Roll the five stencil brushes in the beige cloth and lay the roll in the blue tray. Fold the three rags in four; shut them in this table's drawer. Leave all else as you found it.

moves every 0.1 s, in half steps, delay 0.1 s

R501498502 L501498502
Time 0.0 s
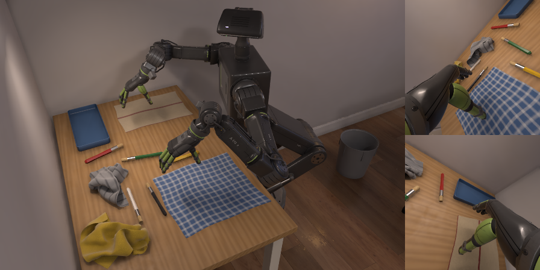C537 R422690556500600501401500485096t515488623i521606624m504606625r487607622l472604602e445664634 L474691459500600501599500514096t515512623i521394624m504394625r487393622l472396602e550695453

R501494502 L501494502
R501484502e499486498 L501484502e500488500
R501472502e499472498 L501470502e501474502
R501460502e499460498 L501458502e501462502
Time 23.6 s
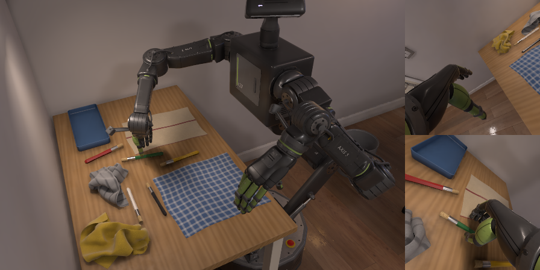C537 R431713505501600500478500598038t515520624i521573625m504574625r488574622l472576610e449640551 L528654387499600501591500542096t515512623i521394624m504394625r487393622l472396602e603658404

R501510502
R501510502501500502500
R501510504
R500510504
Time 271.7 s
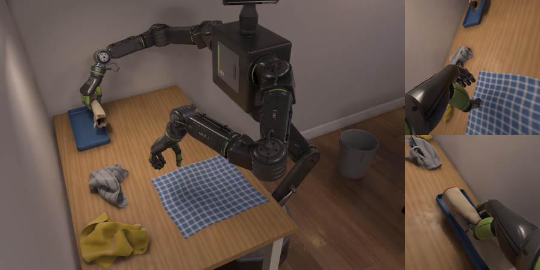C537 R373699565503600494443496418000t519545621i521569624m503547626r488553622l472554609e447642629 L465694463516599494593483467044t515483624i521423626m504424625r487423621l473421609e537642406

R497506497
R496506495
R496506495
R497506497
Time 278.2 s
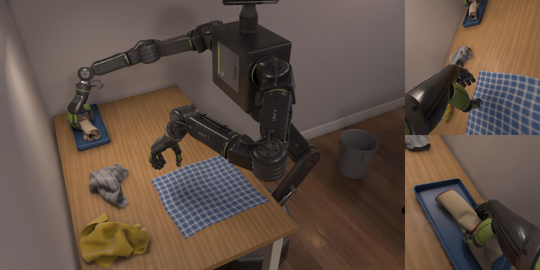C537 R358715558511599501443507418047t515516624i521578626m504577625r487578621l472580609e435650601 L465694463516599494593483467044t515483624i521423626m504424625r487423621l473421609e537642406

R503494501
R503492501
R504490499
R504488499
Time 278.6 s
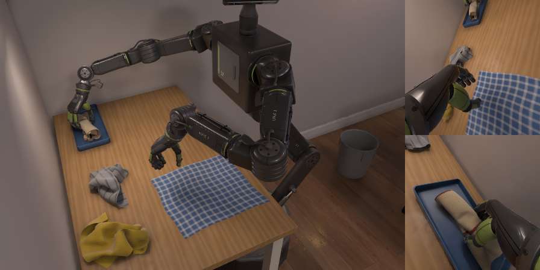C537 R358715558511599501443507418047t515516624i521578626m504577625r487578621l472580609e435650601 L465694463516599494593483467044t515483624i521423626m504424625r487423621l473421609e537642406

R504486500
R504482500
R504478500e496484506
R505472502
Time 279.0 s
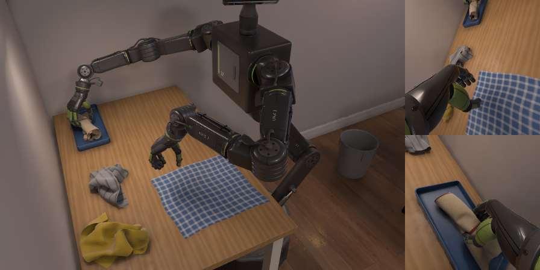C537 R359712558511599501443507418047t515516624i521578626m504577625r487578621l472580609e435649602 L465694463516599494593483467044t515483624i521423626m504424625r487423621l473421609e537642406

R506466500
R508462499
R513454495501502502500
R520452490500504504500
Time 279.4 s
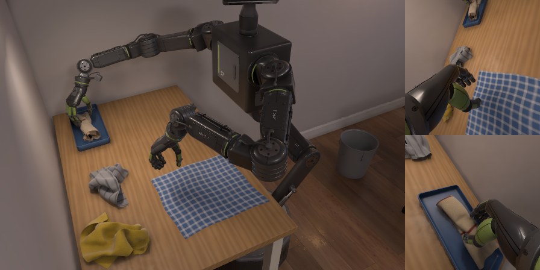C537 R360705558511599501443507418047t515516624i521578626m504577625r487578621l472580609e435645606 L465694463516599494593483467044t515483624i521423626m504424625r487423621l473421609e537642406

R530450484498504505500
R541450478498504507500
R549454472499506509500
R552462469501508508500
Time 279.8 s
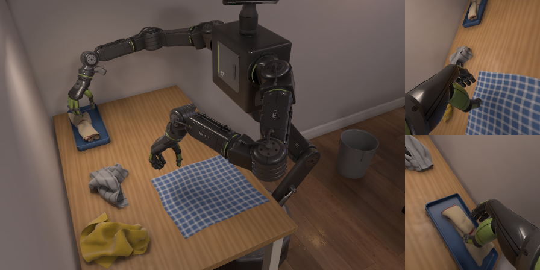C537 R368694553505600501439503421047t515516624i521578626m504577625r487578621l472580609e439640618 L465694463516599494593483467044t515483624i521423626m504424625r487423621l473421609e537642406

R549470470501506508500
R544478474498504507500
R530488484
hold
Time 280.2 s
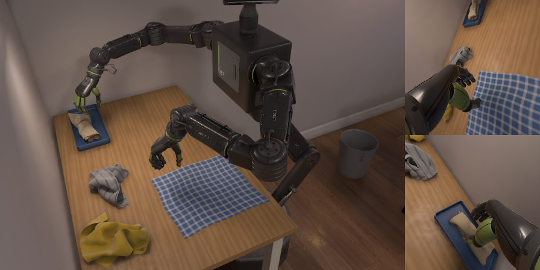C537 R376690548500600500436500423047t515516624i521578626m504577625r487578621l472580609e442638623 L465694463516599494593483467044t515483624i521423626m504424625r487423621l473421609e537642406

R504498499
hold
hold
B495501507
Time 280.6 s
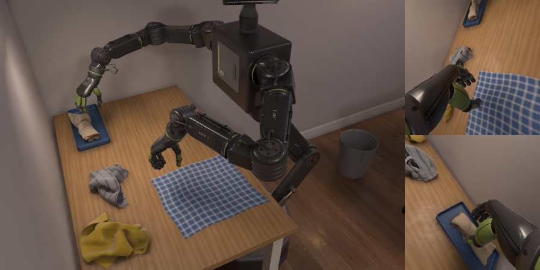C537 R376690548500600500436500423047t515516624i521578626m504577625r487578621l472580609e442638623 L465694463516599494593483467044t515483624i521423626m504424625r487423621l473421609e537642406

B485503521
B473505539
B462506553
R511490500501502502500 B455507563
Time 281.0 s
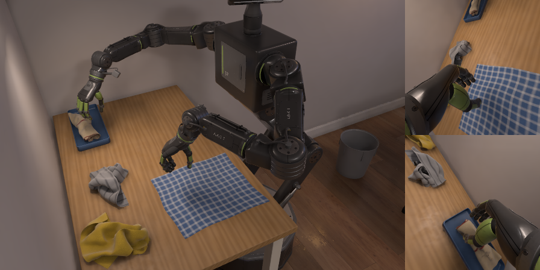C537 R383690537501600500443501418047t515516624i521578626m504577625r487578621l472580609e443638619 L478694459517598495595482474044t515483624i521423626m504424625r487423621l473421609e551642408

B452507567
R500500500500500500500 B453507565
B458507559
B467505548
